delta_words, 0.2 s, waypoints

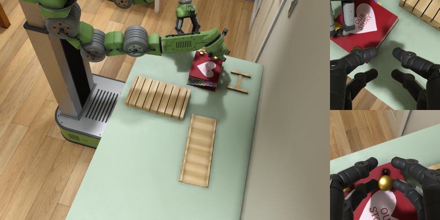R 318 1127 1009, 31 83 46, 83 0 -56, 18, tips 19 -17 147, 18 17 147, -18 19 147, -18 -19 147. L 168 1066 1054, 17 83 -53, -95 0 -30, 19, tips 18 18 147, 18 -18 146, -18 -18 147, -18 18 147. Base. Camera 1219, 5 85 52, 100 -6 0

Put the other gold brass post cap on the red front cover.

R right 7 down 3 away 9 cw 1 close 1t500500500i500500500m500494498r500507498 L right 0 tipaway 0 close 1t500501500i500500500m500500499r500500500 B500500501
